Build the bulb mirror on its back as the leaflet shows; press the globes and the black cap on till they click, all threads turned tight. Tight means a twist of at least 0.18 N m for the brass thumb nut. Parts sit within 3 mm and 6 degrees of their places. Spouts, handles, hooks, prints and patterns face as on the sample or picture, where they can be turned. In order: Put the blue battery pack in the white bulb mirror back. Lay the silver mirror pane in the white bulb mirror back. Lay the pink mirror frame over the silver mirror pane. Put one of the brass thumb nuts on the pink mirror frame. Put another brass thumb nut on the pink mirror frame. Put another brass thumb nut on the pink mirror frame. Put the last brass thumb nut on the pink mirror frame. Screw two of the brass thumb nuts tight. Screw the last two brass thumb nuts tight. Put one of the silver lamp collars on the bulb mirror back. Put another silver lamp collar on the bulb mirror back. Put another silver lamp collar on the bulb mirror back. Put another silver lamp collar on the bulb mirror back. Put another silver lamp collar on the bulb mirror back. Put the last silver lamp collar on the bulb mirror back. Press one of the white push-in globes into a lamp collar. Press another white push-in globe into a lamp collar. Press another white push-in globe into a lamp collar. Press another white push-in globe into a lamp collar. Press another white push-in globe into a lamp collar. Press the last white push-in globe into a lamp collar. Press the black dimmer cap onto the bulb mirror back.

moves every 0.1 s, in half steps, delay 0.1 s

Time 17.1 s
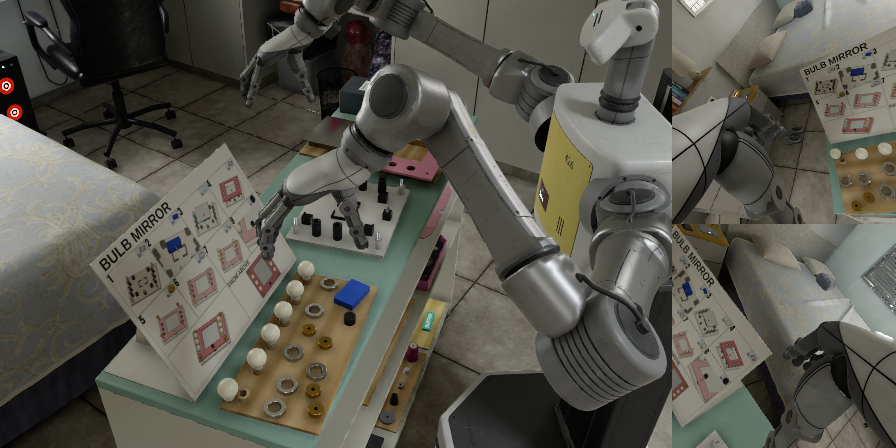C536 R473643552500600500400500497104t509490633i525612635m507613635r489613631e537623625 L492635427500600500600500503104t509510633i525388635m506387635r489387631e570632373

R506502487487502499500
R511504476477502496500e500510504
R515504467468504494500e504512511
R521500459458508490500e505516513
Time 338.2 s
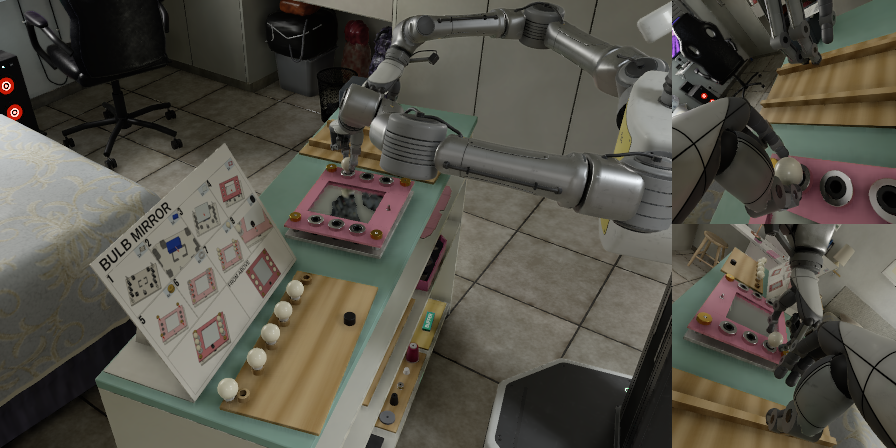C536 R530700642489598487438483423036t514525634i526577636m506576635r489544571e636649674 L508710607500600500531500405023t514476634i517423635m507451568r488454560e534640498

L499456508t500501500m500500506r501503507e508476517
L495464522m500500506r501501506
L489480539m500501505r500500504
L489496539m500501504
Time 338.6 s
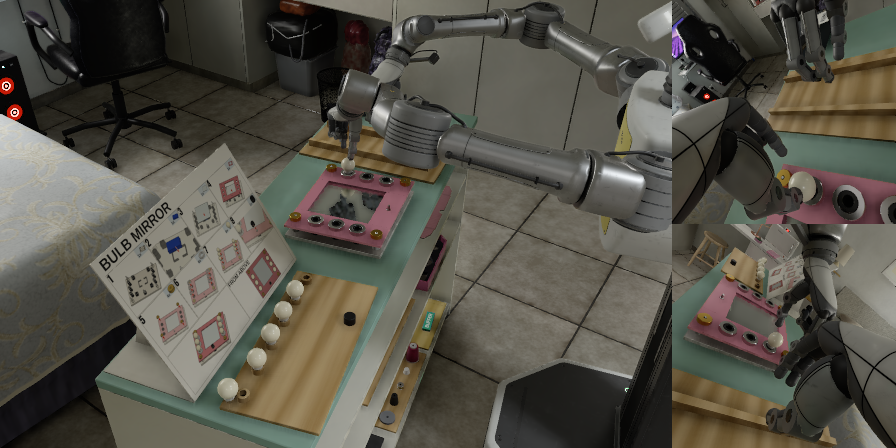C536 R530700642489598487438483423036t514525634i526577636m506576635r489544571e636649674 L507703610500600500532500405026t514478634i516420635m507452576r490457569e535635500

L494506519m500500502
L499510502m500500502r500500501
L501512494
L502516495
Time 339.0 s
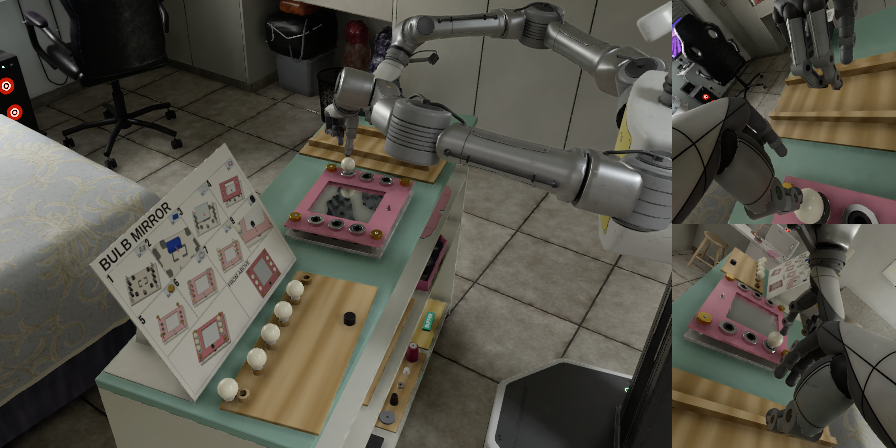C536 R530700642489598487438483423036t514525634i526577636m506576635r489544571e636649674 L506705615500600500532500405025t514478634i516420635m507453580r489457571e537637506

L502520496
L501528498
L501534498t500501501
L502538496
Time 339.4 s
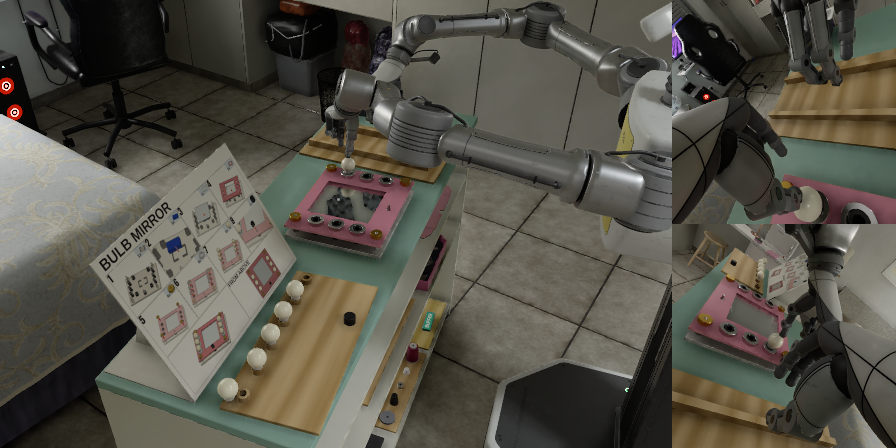C536 R530699642488598487438482423036t514525634i526577636m506576635r489544571e636649674 L506705615500600499532500405024t514477633i516420635m507453580r489457571e537639507

L500536496
L502530496
L501516498t499503502
L501502498
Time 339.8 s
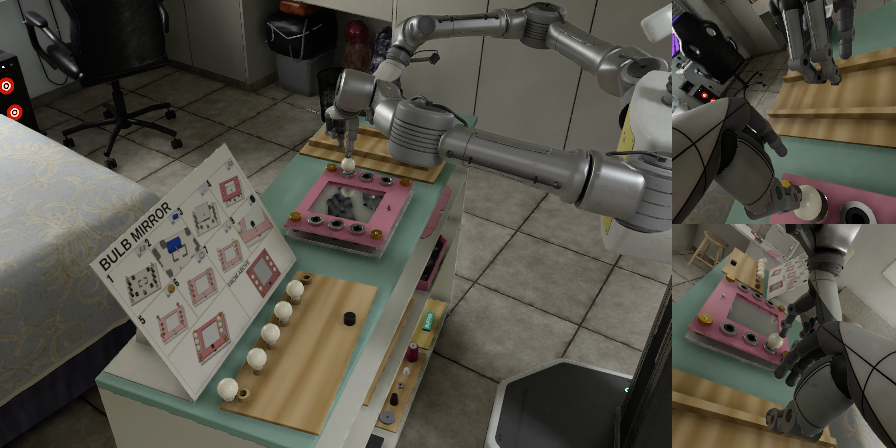C536 R530700642489598487438483423036t514525634i526577636m506576635r489544571e635650673 L506706614500600498532498405024t514476633i516420635m507453580r489457571e537639507

L501492498t499503502
L502488496e500494496
L504488495
Lt500499499
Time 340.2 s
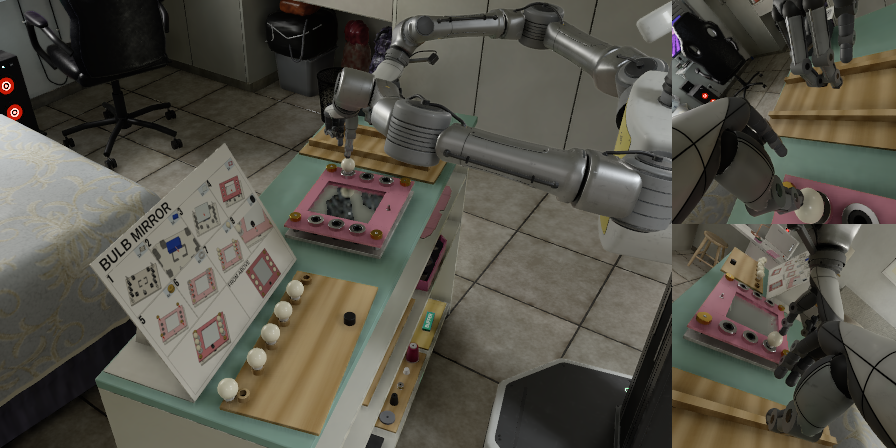C536 R529700642489598487438483423036t514525634i526577636m506576635r489544571e636649674 L505704615500600499532499405027t513480635i516420635m507453580r489457571e537638506

hold
hold
L496492479500498500500t500502500i500498500
L491486456t499505500i500495500
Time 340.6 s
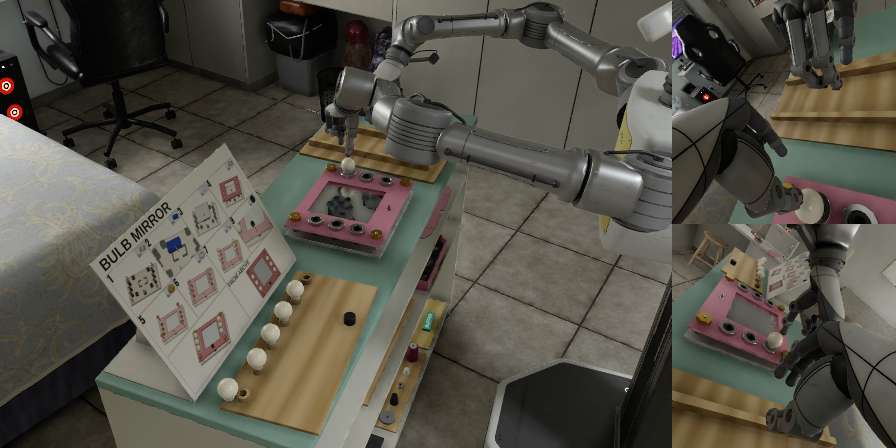C536 R530700642489598487438483423036t514525634i526577636m506576635r489544571e636649674 L506704615500600500532500405026t514479634i516420635m507453580r489457571e537637506

L486484430500498500500t499505500i500495500
L483488411500496500500e484488423
L480490399500496500500e486486415
L480492394500496500500i500499500e490486410
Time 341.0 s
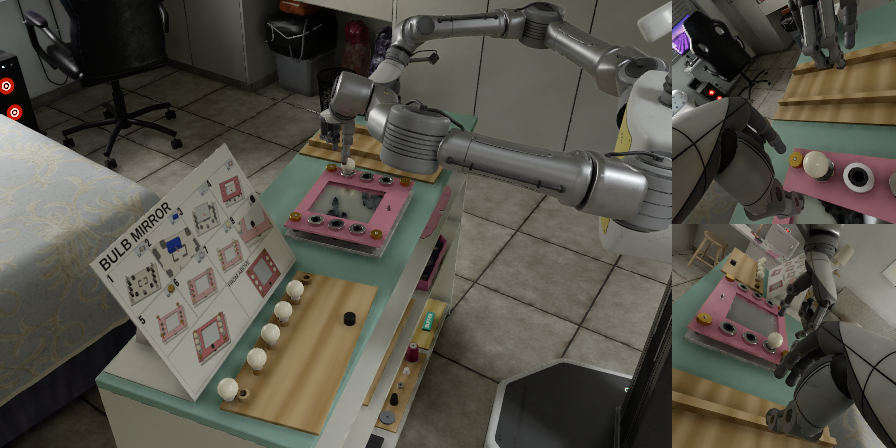C536 R530700642489598487438483423036t514525634i526577636m506576635r489544571e636649674 L502701600500600500535500406033t513483634i516415635m507453580r489457571e534634493

L478494393500496500500e495490410
L476496393501496498500e498496411
L477500391499496497500e504496414
L477500391498496499500
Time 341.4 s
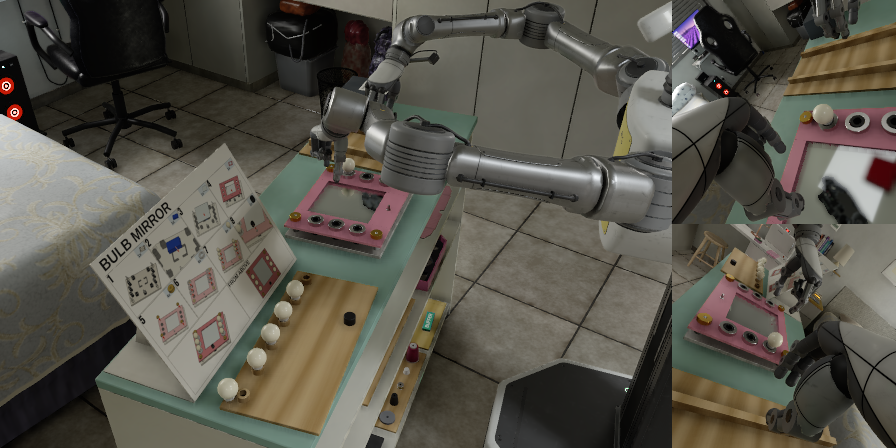C536 R530700642489598487438482423036t514525634i526577636m506576635r489544571e636649674 L498700581499600501537501407034t513484634i516414635m507453580r489457571e533631473

L479500392498496499500
L478500393498496499500
L478502393498496499500e517500424
L476504393500494500500e521494428
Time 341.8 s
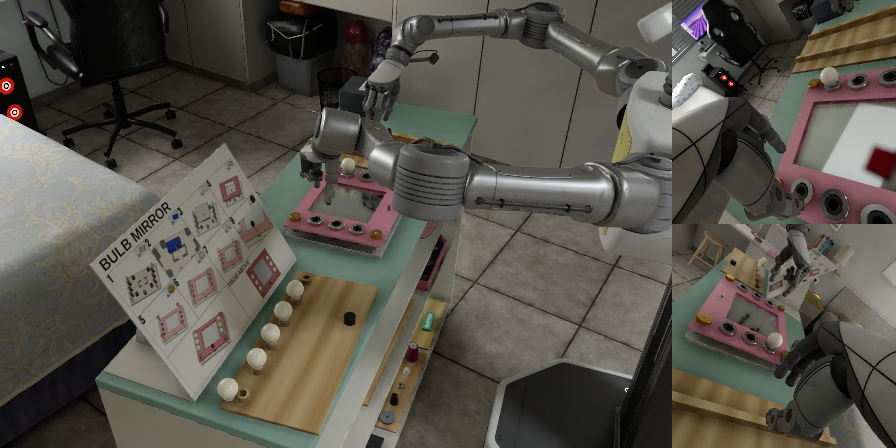C536 R530700642489598487438482423036t514525634i526577636m506576635r489544571e636649674 L492701556500600500540500408034t513484634i516414635m507453580r489457571e535630454

L476504393
L478506393498496499500
L478506393498496499500
L480510394501496498500
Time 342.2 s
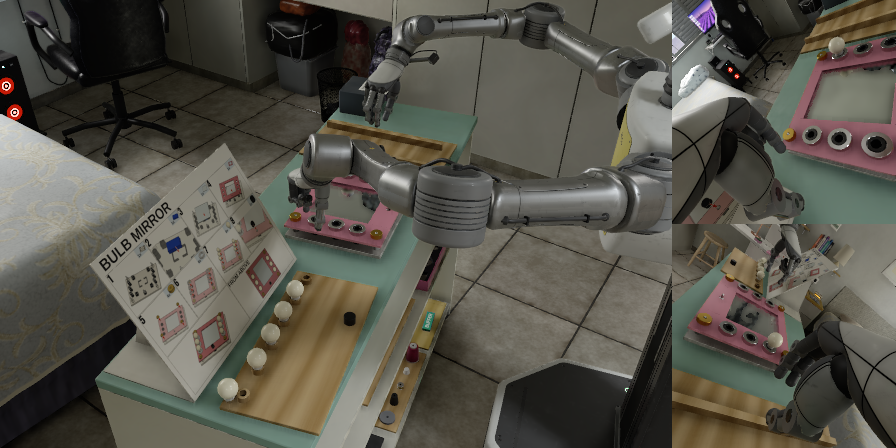C536 R530700642489598487438483423036t514525634i526577636m506576635r489544571e636649674 L487702533500600500543500410034t513484634i516414635m507453580r489457571e540630438

L480512394500496500500e526504446
L479514396498494499500
L480518403
L482526413498496499500
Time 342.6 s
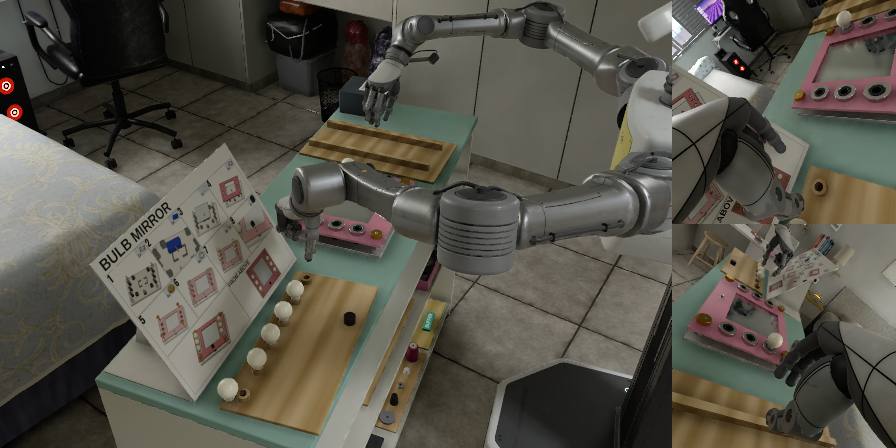C536 R530699642489598487438483423036t514525634i526577636m506576635r489544571e636649674 L482705512500600500546500411034t513484634i516414635m507453580r489457571e547630425

L486528434500496500500
L492526459
L497516481
hold
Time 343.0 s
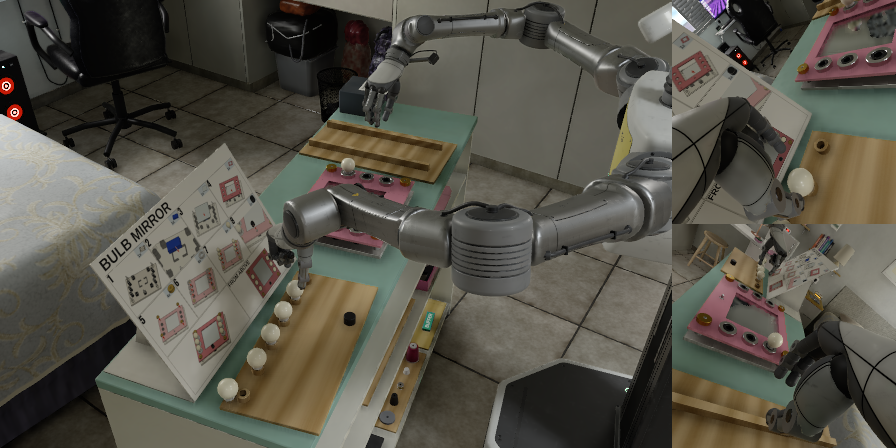C536 R530700642489598487438483423036t514525634i526577636m506576635r489544571e636649674 L479711499500600500548500412034t513484634i516414635m507453580r489457571e551633418

hold
hold
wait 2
L504498502
L503498503
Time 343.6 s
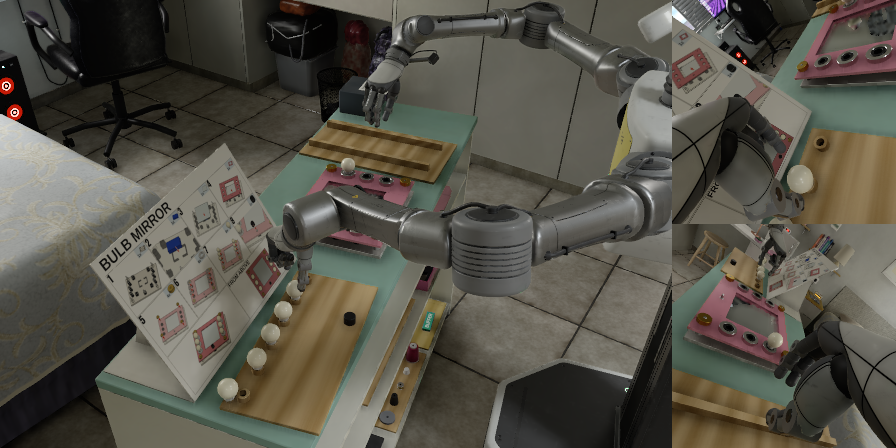C536 R530700642489598487438483423036t514525634i526577636m506576635r489544571e636649674 L479711499500600500548500412034t513484634i516414635m507453580r489457571e551634418

hold
hold
hold
L503508499t500497500i500504500
L503520499t501495500i500505500
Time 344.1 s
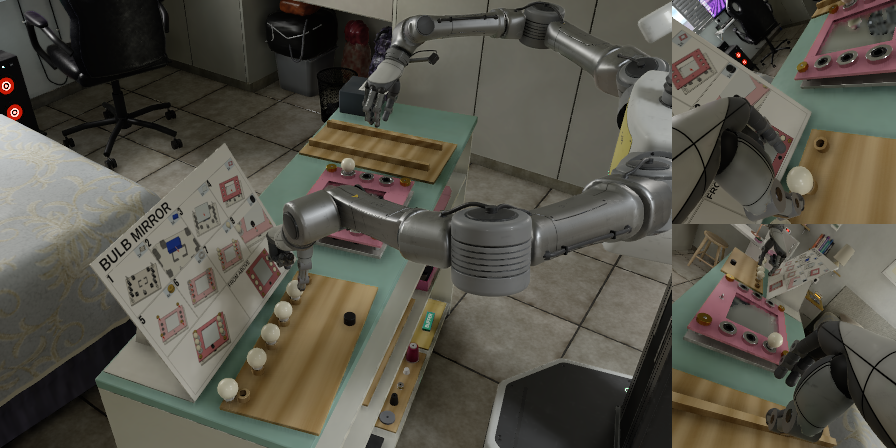C536 R530700642489598487438483423036t514525634i526577636m506576635r489544571e636649674 L479711500500600500548500412034t513484634i516414635m507453580r489457571e551634418

L503528499i500505500e491508511
L502528501t501496500i500505500
L502520501t500497500i500505500
L503514499t501496500i500505500
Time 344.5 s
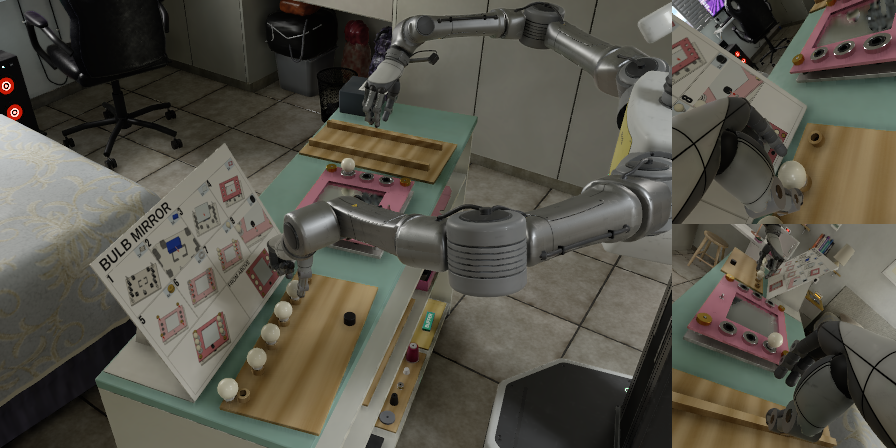C536 R530700642489598487438483423036t514525634i526577636m506576635r489544571e636649674 L479717500500600500548500412026t514479634i516420635m507453580r489457571e550635419

L503506499t501496500i500505500
Lt501495500i500505500
Lt501495500i500505500
Lt501495500i500506500
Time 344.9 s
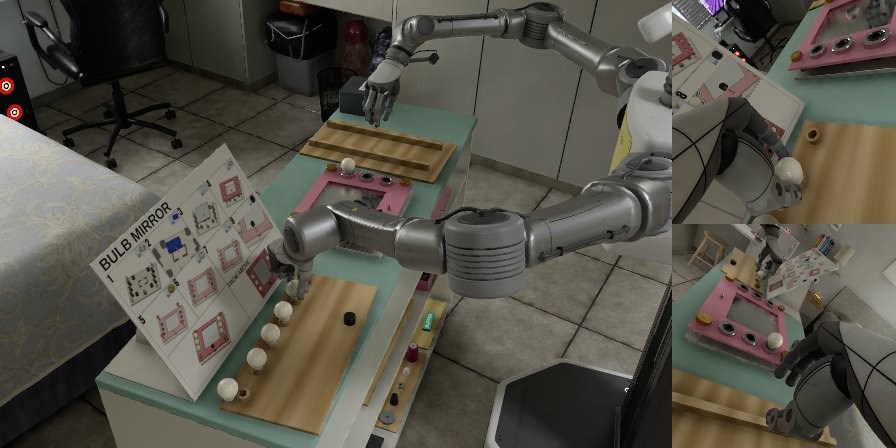C536 R530700642489598487438483423036t514525634i526577636m506576635r489544571e636649674 L479719500500600500548500412019t514474634i516426636m507453580r489457571e549636420

Lt500495499i500505499
Lt501486496i502515496m500500497r500499498
Lt502476493i504523492r500500497
Lt502474492i504525491m500500496r500500497
L502494501t502474492i503526491m500500497r500500497
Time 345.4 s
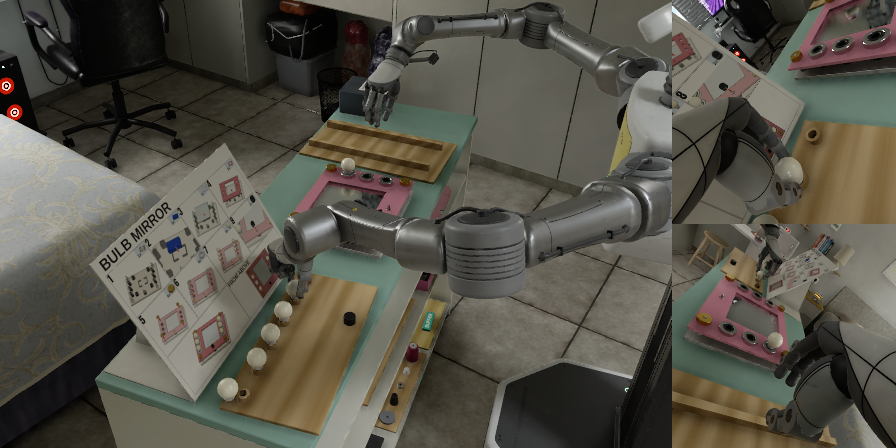C536 R530700642489598487438483423036t514525634i526577636m506576635r489544571e636649674 L479719500500600500548500412016t515472634i517428636m507453578r489456570e549636420

L502474501t502474492i503525491m500500497r500500497
L506454507t502473492m500500497r500500497
L517444536500502500500t502473491m500500497r500500497
L530448569500504500500t502473491m500500497r500499497
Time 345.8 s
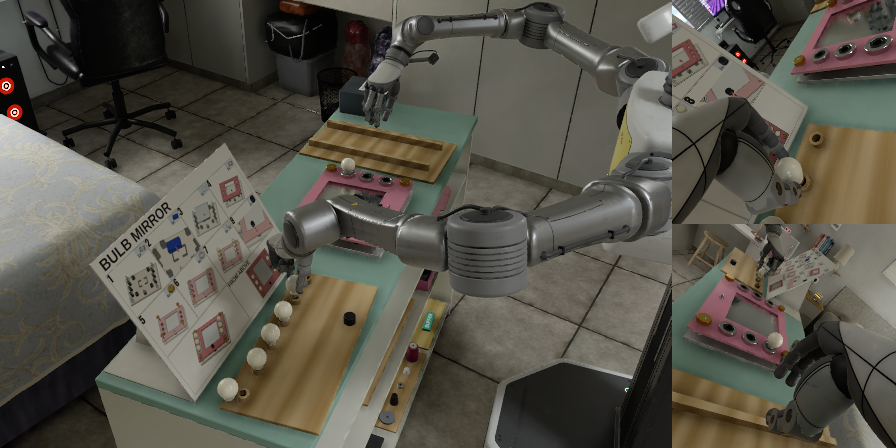C536 R529700642489598487438483423036t514525634i526577636m506576635r489544571e636649674 L479714500500600500548500412016t515472634i516428635m507453574r489456566e550634419

L539460594500504500500t502474491m500500497r500499497e477480542
L543472605500504500500t502474492m500500497r500499497
L546480608500506500500t502474492m500500497r500499498
L546486606500506500500t502474492m500499498
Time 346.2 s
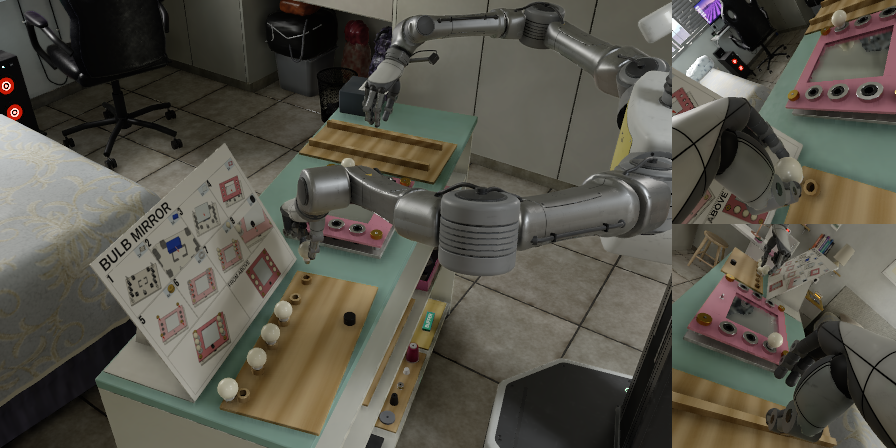C536 R530700642489598487438483423036t514525634i526577636m506576635r489544571e636649674 L486706518500600500546500411016t515472634i516428635m507453571r489455562e547630426

L546488608500506500500t502474492m500499498r500498499e465502568
L546488608502506501500t502474492e466500575
L546492608502506501500t502474492e468500580
L546494608t502474492
